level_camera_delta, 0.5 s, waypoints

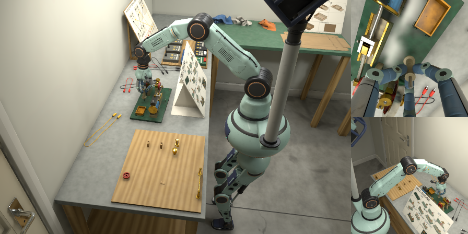R -159 897 1296, -2 100 -1, -99 -2 17, 12, tips 0 -13 146, 13 7 146, -12 7 146. Base. Camera 1853, 2 65 76, 100 -3 0

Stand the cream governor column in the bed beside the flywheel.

R500509500500500500488t500510495i488493493m511492494 B500500500
